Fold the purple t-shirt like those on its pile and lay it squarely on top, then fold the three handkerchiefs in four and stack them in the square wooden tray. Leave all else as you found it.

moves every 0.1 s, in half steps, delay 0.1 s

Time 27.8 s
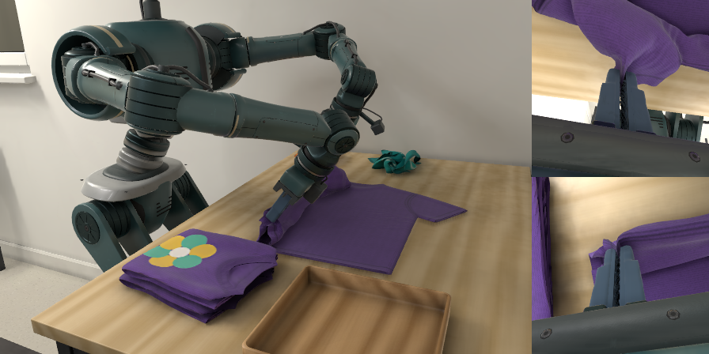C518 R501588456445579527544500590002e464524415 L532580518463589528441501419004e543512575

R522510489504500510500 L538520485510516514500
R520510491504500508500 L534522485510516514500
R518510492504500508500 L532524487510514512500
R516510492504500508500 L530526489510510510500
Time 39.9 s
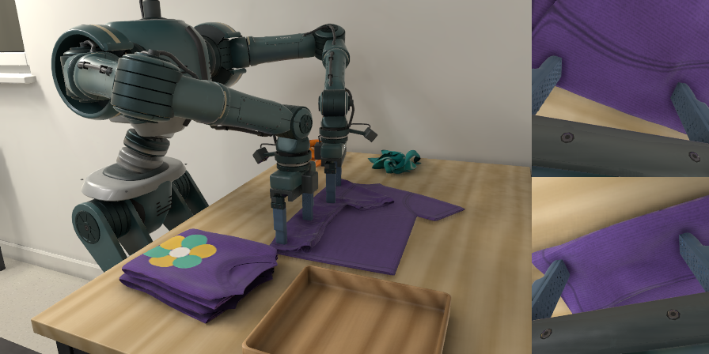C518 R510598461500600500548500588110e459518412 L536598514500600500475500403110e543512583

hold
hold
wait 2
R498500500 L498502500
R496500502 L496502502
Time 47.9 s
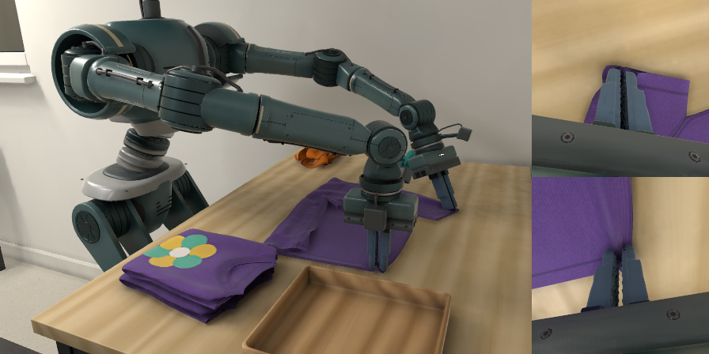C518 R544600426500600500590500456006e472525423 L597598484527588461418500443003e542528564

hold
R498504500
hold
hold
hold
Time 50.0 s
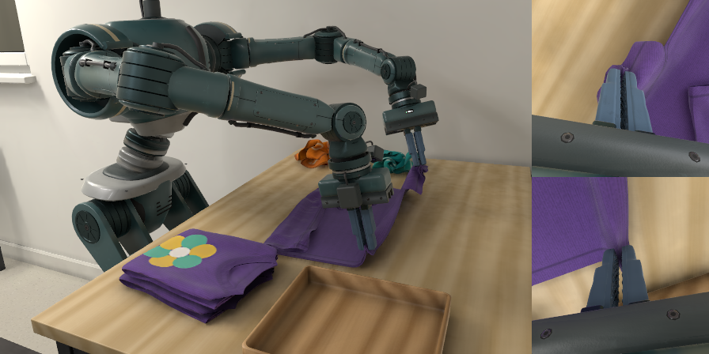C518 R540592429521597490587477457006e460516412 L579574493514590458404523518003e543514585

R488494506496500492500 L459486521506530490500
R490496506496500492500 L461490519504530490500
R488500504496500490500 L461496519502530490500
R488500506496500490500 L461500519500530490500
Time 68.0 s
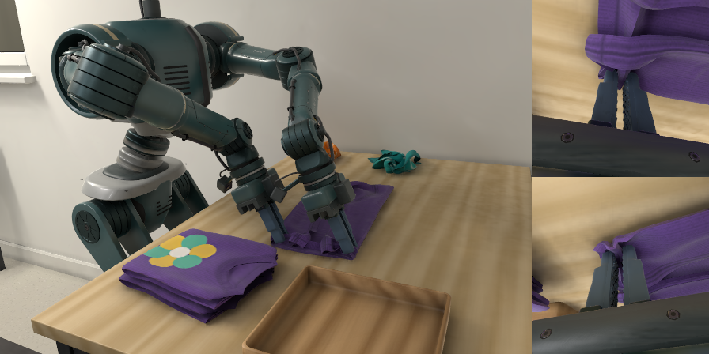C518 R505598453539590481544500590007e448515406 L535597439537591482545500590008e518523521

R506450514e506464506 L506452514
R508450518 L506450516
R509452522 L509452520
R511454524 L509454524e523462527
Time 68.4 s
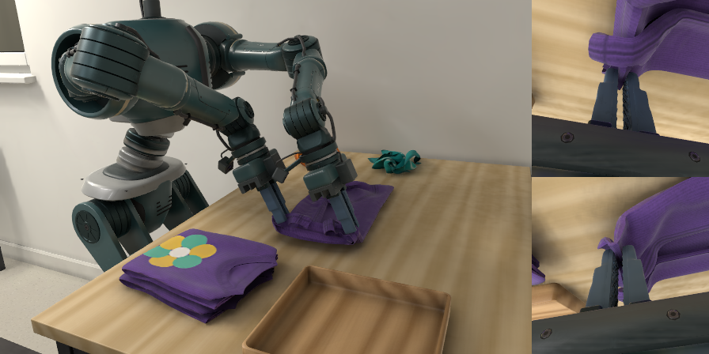C518 R506587457539590481544500590007e450508407 L536587443537591482545500590008e522516525

R513452528 L511454526e521460527
R513452530 L515454528e521464529
R515452536 L517452534e523462535
R519450541 L519450539
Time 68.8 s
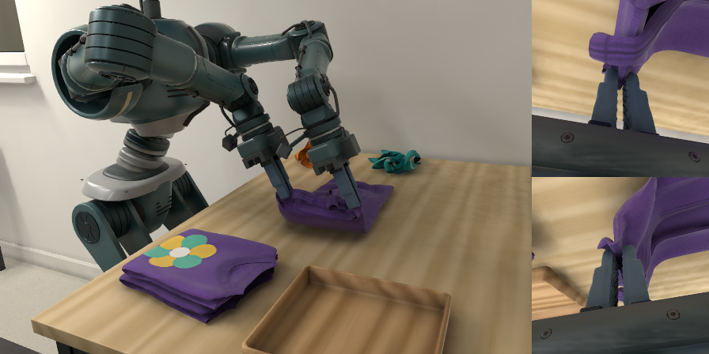C518 R509577463539590481544500590007e455502411 L539577449537591482545500590008e527508531

R523450549 L521450549
R526452555 L526452555
R528458559 L528460557
R528468559 L528468557500498502500
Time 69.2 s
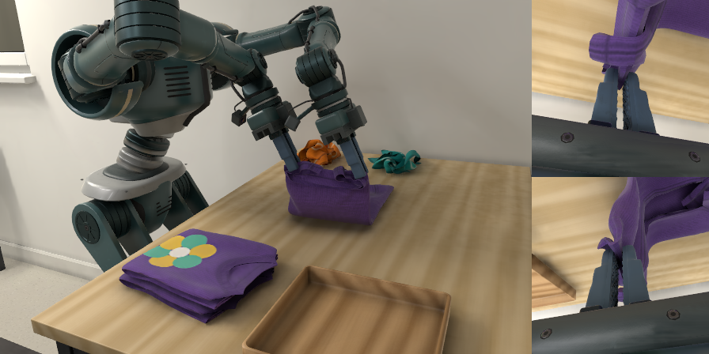C518 R514567475539590481544500590007e464496419 L544567460537591482544500590008e533500543

R528476557498500500500 L526476557498500504500
R528482557496500502500 L526482557496500504500
R528486557496500502500 L528486557496500506500e520488565
R526488555496500500500 L528490555496500506500e516490564
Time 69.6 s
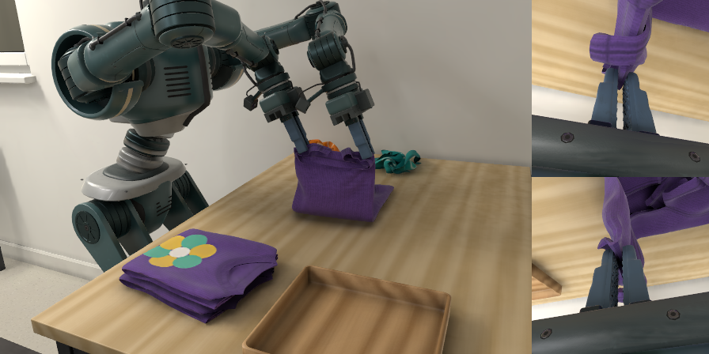C518 R520562487538590479544502590007e474493431 L550562473534592480544503590008e538498558

R525492553496500502500 L526494555496500506500
R526496557496498502500 L526498557
R526506557 L528504557498500502500
R526514557 L526514557
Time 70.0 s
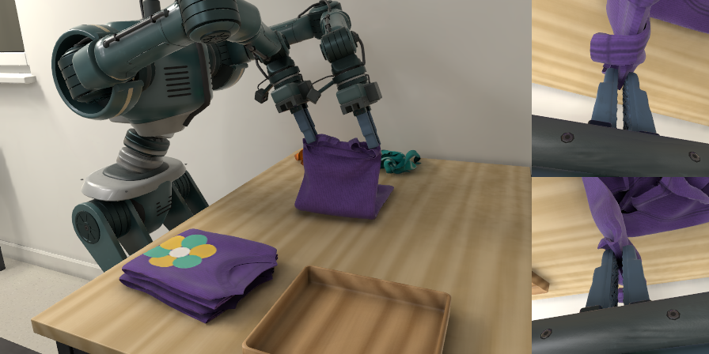C518 R525562499537590476544506590007e481493443 L555561485531592477544507589008e541498571

R528524555 L526526557
R526532555 L524534555
R523538551 L523538551e503516544
R521540547 L521540547e501514538
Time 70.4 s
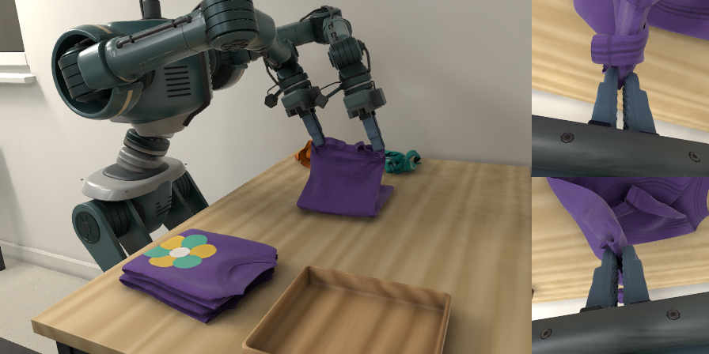C518 R531568511537590476544506590007e487498455 L561568497531592477544507589008e542502583

R517542540 L517540542500500502500e501518536
R515542536 L515542538498500504500e501524532
R515542534 L515542534498500504500e499520534
R515544532 L515546532498500504500
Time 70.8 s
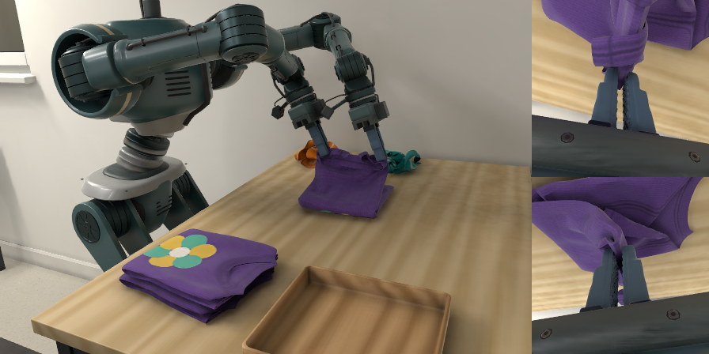C518 R534577519538590476544505590007e491504464 L564577505529593476544509589008e542506590

R513546528 L513548528496500504500
R513550526 L513550526496500504500
R511552522 L509552524496500504500
R508550518 L508550518498500504500
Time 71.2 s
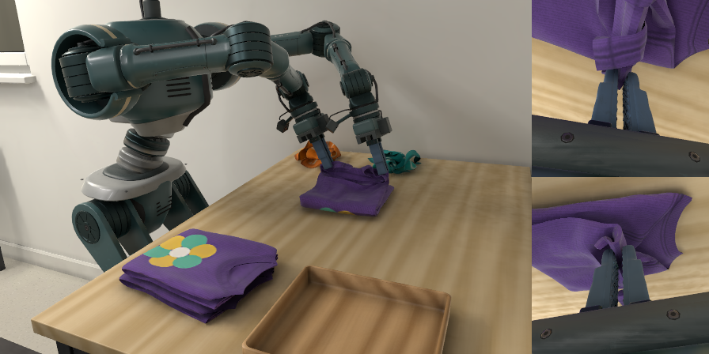C518 R537588525538590476544505590007e493511471 L567588510526593474544513589008e542512595

R504532510e502526512 L504532510
Re500514500
Le500496500
L500498500
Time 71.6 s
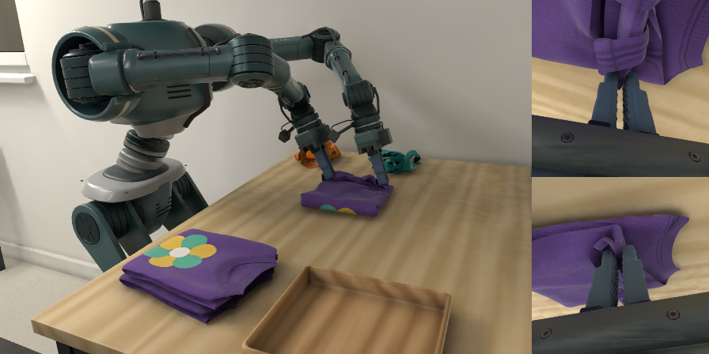C518 R537592526538590477543505590007e493515473 L567592512525593474544513589008e542514596

R500500500
hold
hold
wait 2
R502504500502502500503 L502504500498500500506
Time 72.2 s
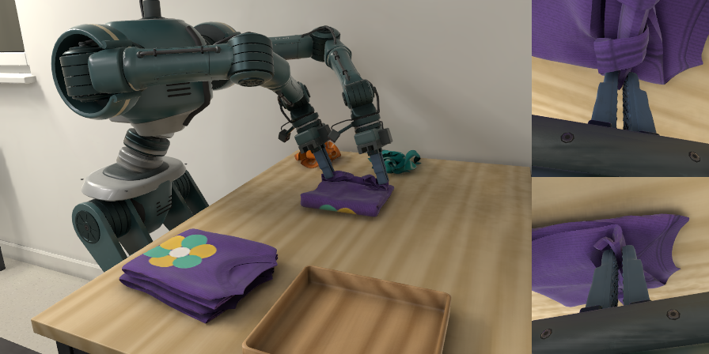C518 R537592526538590477543505590007e493514473 L567592512525593474544513589008e542514596

R502508502506502498513 L502508502498500500513
R502508504506500498500 L502510504500500500500
R502506506506500496500 L502508506
R504504508508500496500 L504504508504500498500
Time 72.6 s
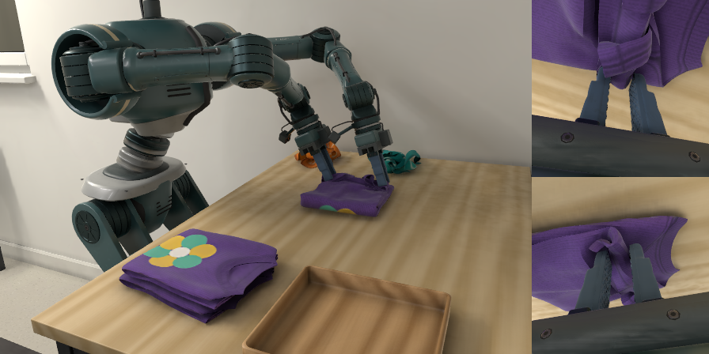C518 R538593527539590479544502590020e493515472 L568593512525593473544514589021e542514596

R504502510508500496500 L506502510508500496500
R506500512508500496500 L506500512510500496500
R506500516508500496500 L506500516510500496500
R509500520510500496500 L509500520510500496500
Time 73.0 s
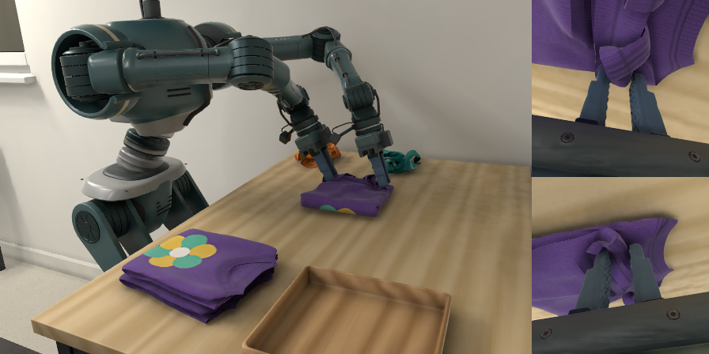C518 R539594529542590485544495590020e493516471 L569594515527594478544508590021e542514596

R511500520510498496500 L511500520510500496500
R511500520508498496500 L511500520510500494500
R508500518508500496500 L511500520510500494500
R506500518508500496500 L508500518510500496500
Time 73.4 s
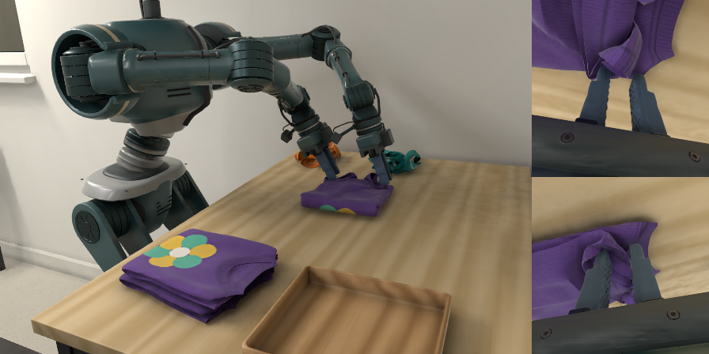C518 R541594533544589491543488589020e493517472 L571594519531594485544500590021e542513596

R508500516508500496500 L506500516510500496500
R506500512508500496500 L504500510510500496500
R502498506508500496503 L504498506510500496503
R500486500504500498500 L502486500504500498500
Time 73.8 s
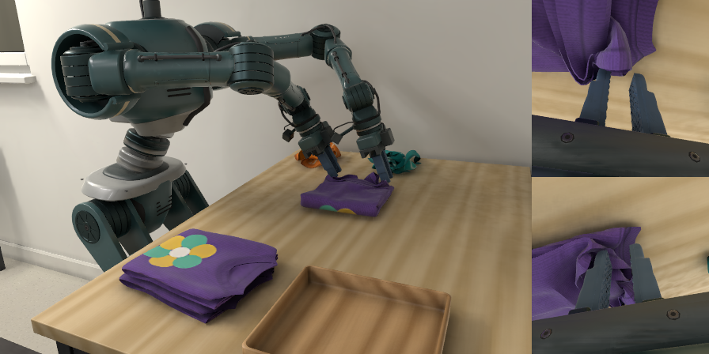C518 R542594536547588496543481588020e493518471 L572594522534594492544492589021e542512594

R498470494498500502507 L498470496496500502506
R494452490494500504500 L496450492492500504500
R490442488494500502503 L496440486490500504503e492470516
R490446482494500502500 L496446484490500504500
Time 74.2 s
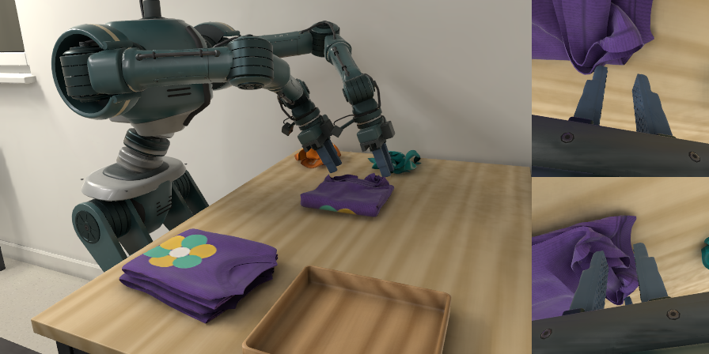C518 R541586535546589495543483589030e493513469 L572586521533594489544495590030e541508597

R489458480494500504503 L494458482492500504503
R487474476494500504500 L489476478
R483488472494500506503 L487488470498500502503
R479496463494500506500 L483496462
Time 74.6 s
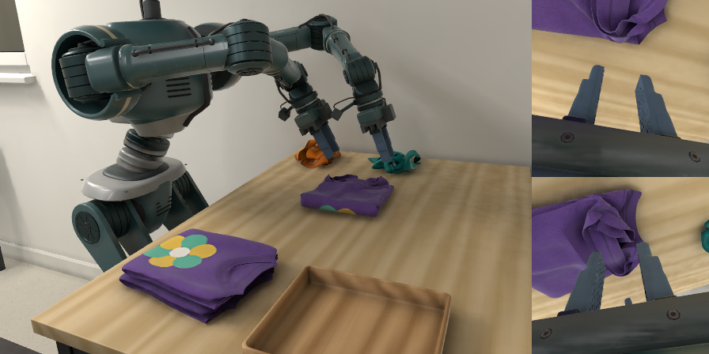C518 R539578530544589491543488589036e492508466 L570578516531594485544500590036e541505595

R477498455496500506504 L481498455500500500504
R473498447496500508500 L477498447
R468498441494500508503 L472498441500500500503
R466500435494500506500 L468498433e504494434
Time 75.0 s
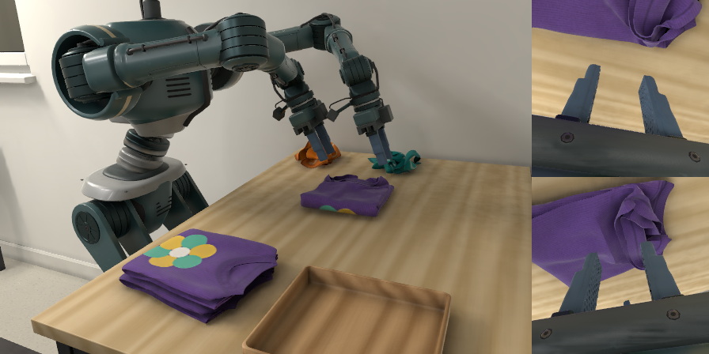C518 R534578520539591488544493590043e489505456 L566578506531594485544500590043e542505585

R462500429494500506503e478494439 L466498427500500500503e502494426
R460500423494500508500 L464498421e498500424
R460500425494500508500 L464500423e494502424
R475500453 L477500451
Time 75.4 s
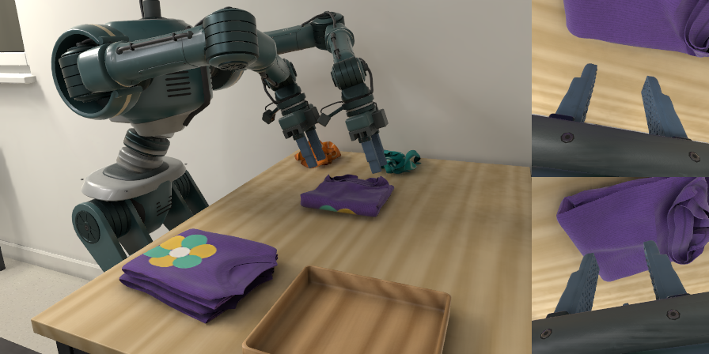C518 R525577504535592484544499590046e484503443 L558577490530594485544500590046e542505569

R492500484
hold
hold
hold
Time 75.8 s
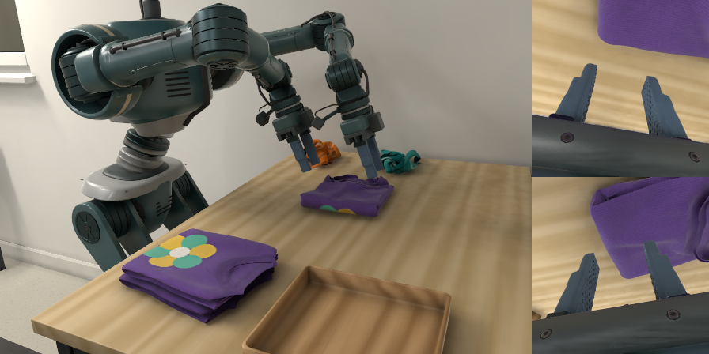C518 R523577500534593483544500590046e483503441 L556577486530594485544500590046e542505567

hold
R496500500506514498500 L502500498502498504500
R494500500510528496500 L502502496506498510500
R494500500512536496500 L502502496508498512500
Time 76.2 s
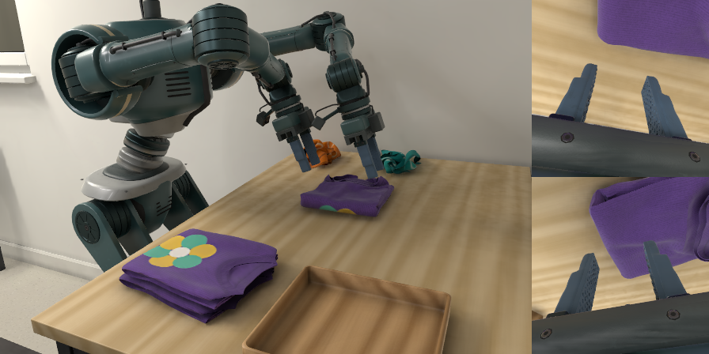C518 R523577500534593483550497587046e483504441 L557577486529595486543500590046e542505566

R494502500514536496500 L504502498508498512497
R492502500514534494500 L504502498506498512500
R492502498512534494497 L502502496506498512500
R494502500512536496500 L502502496508498512500
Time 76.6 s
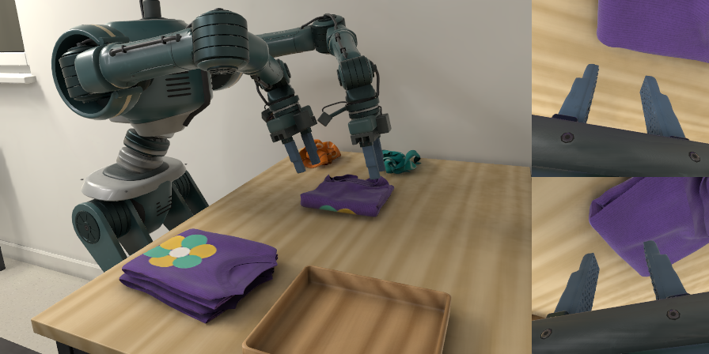C518 R521578500533593484570487570046e483506440 L557578485520598492542499591043e541507562

R494502500512536496500 L502504496508498512500
R494504500512534494500 L502504498508498512500
R494504500512534494500 L502504496506498512500
R496504500514534496500 L502502496506498512500
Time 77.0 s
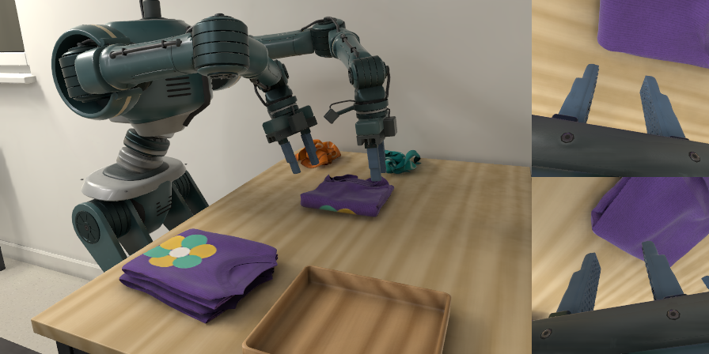C518 R520578500532593483585479548043e483508439 L557578484511599498541497591043e541509558

R496502498514534496500 L502504498508498512497
R496504498512534494500 L500504498508498512500
R494504498512534494500 L500504498506498512500
R496504500512536496500 L500504498506498512500
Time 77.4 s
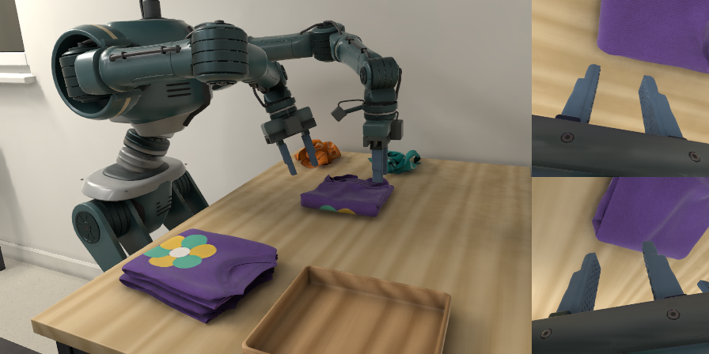C518 R519579500532593484593472522043e483511438 L558579484502600504540496591040e539512554

R498504498512536496500 L500504498506498512500
R498504500512534496500 L498504498504498506500
R496504498512534494497 L500504498
R496504498512534494500 L498504498502500500500
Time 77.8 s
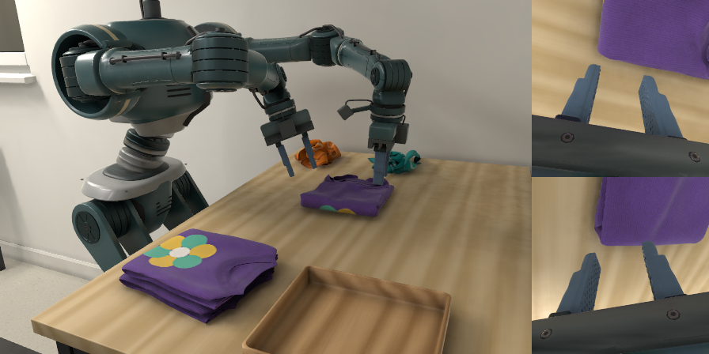C518 R518580500531594484595468495043e482513437 L558580483496600507539495592040e539513551

R498506498514534494500 L498504498
R500506498514534496500 L498506498502500498500
R498504498512536496500 L498506498
R498506498512536496500 L496506498
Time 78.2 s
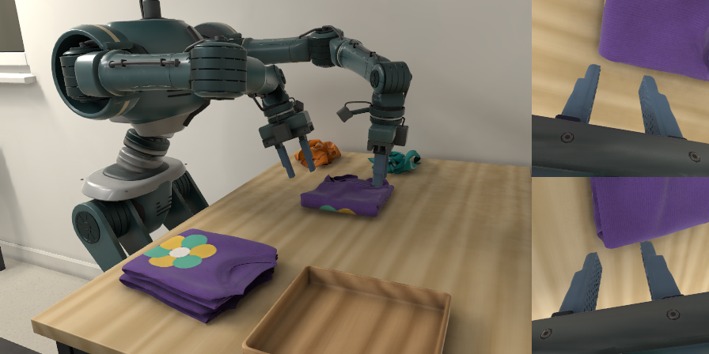C518 R518581499531594485588466468040e482517436 L557581483496600509539493592040e538514550

R500506498514536498500 L496504500
R500506498514536498500 L496504498
R500506498514536498500 L498506498502500498500
R502508498514534498500 L496506498
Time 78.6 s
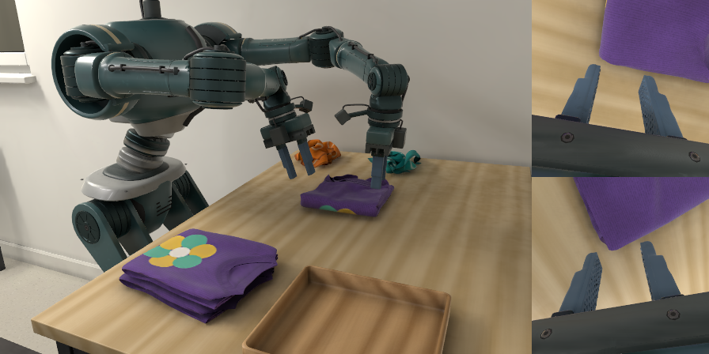C518 R518582499529595486575469442040e481520435 L556582483497600509539493592040e538514549

R502508498514536498500 L496506498e498496496
R500510498514536498500 L496506498
R502510498514536498500 L496506500
R502510496514534498500 L496506500
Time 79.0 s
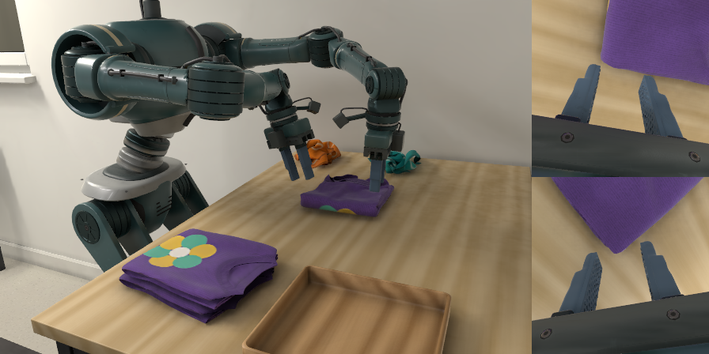C518 R518584499527596489556475421040e480525433 L556583482497600509539492592040e538514549

R502510496514534496500 L496508500502500498500
R500510498514536498500 L496508498
R502512498514536498500e494514494 L496508498
R502512498514536498500 L496508500
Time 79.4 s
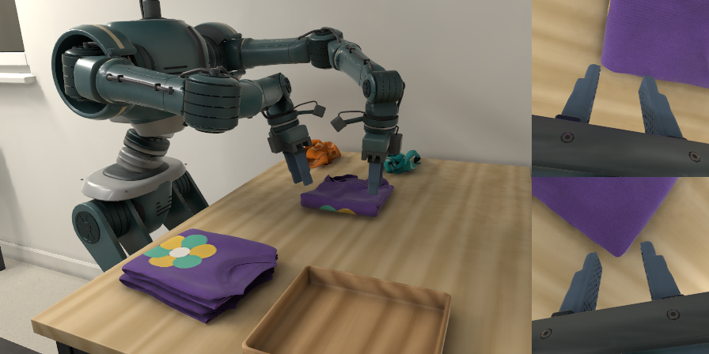C518 R518586498526596492532483407040e478528432 L555585482498599510539491592040e538515548

R502512498514536498500 L496510500
R502512498514534498500 L498510500502500500500
R502514498514536498500 L498508500
R502514496514536498500 L498508500502500498500
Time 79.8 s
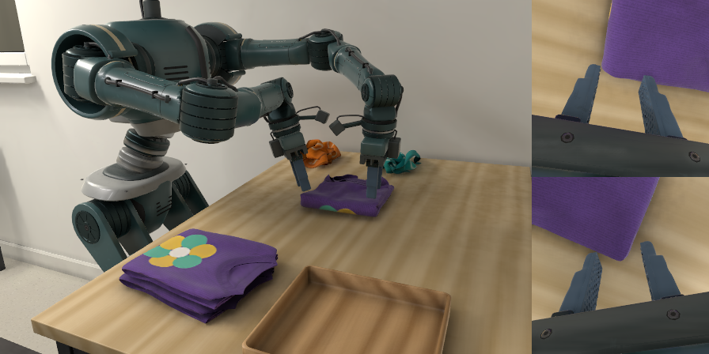C518 R519589498526596495507493400040e477533430 L554587482498599511539490592040e537516547

R502514496514536498500 L498510500
R502514498514536498500 L498514500
R502516500514536498500 L500516502
R502516498514536496500 L500518502
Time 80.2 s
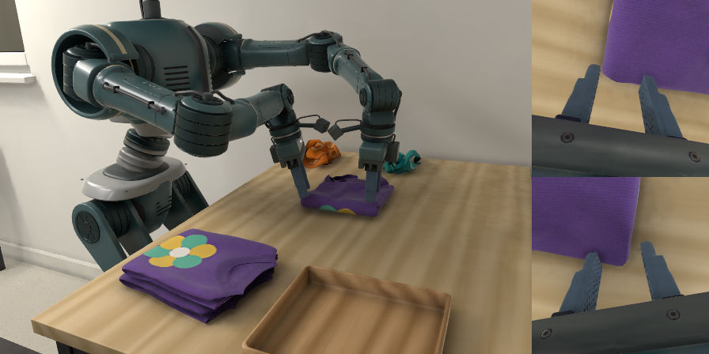C518 R519592497526596497479503402040e474538429 L554589482499599512539490592040e537517547

R502516498512532498500 L498520500
R502516500508520498500 L498522500
R502516500 L500524500
R500520500 L500526500
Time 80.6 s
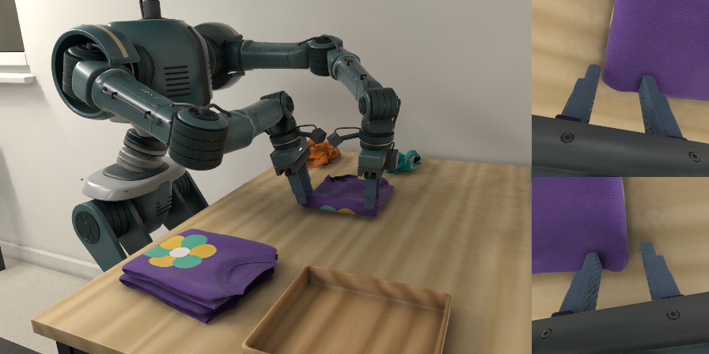C518 R519595497528596499461510408040e473541429 L553593482499599512539489592040e537519547

R500520500 L498524500
R500514500 L498514500
L500506500
L500502500
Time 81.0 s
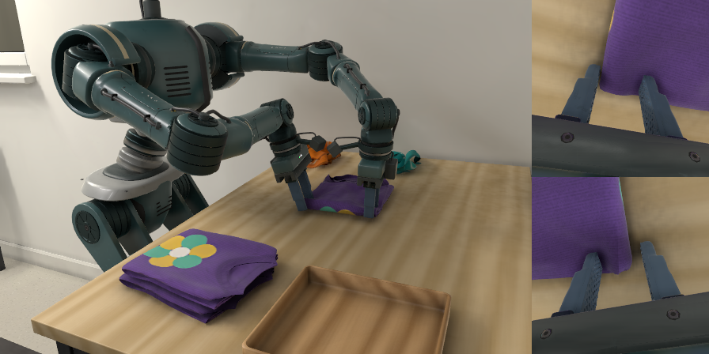C518 R520599497528596499461511409040e472543429 L553598482499599512539489592040e537522546

R500500500
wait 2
L500502500
R500502500500500502493 L500504500500500500490
L500506500500500500490
R502500502500500500492 L500504502500500500490
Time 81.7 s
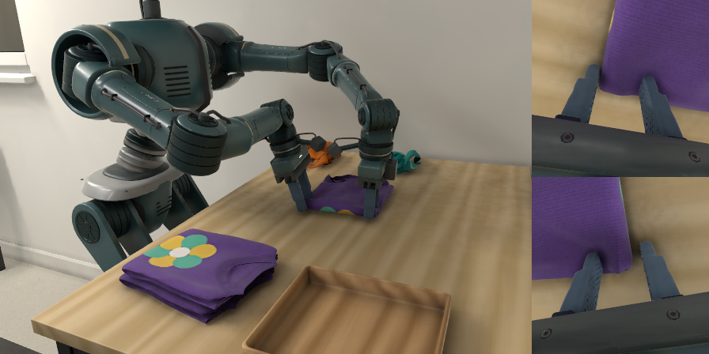C518 R519599497527596499461511408033e472543429 L553598483499599512539489592032e537522546

R502500504 L502502502
R502500504500500500490 L502502504500500500490e502496500
R504502506500500500490e506496506 L502502506e502494504
R504500506500500500493 L504502506500500500490e502498504
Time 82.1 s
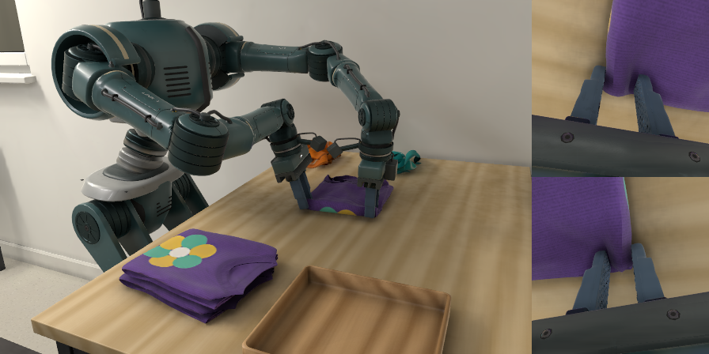C518 R520599498528596499461511408018e473543430 L553598483500599512539489591028e537521547

R504500508 L504502506498500500490e504500506
R504504506500500500495 L504504508500500500490e502498508
R504500506 L504502508500500500492
R502504506 L504506508
